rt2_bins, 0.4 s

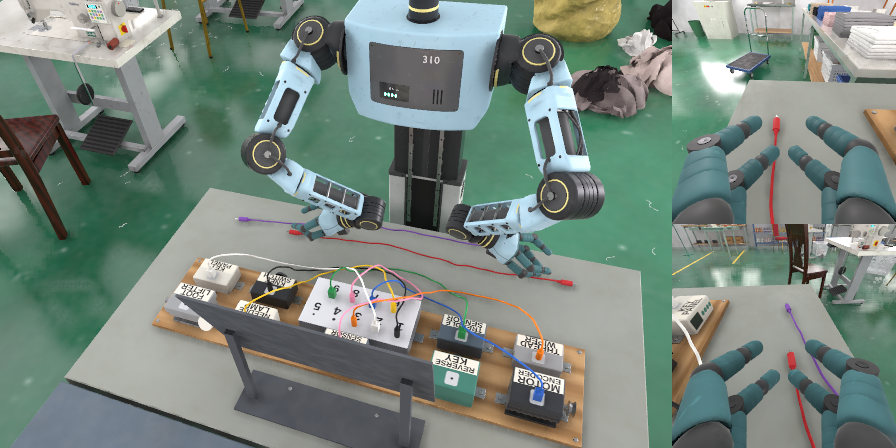R 200 -272 74, -7 -89 -45, -100 7 1, 43, tips 18 -29 131, 19 30 132, -19 12 131, -19 -13 131. L 178 341 73, -3 89 -45, 100 3 0, 45, tips 19 30 131, 19 -31 131, -19 -13 131, -19 13 131. Base. Camera 1119 225 1085, -65 -29 -70, -33 94 -7

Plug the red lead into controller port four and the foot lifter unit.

0 122 134 118 126 128 128 157 128 128 128 128 128 128 128 128 128 128 128 128 122 135 118 130 129 128 155 128 128 128 128 128 128 128 128 128 128 128 128 128 128 128
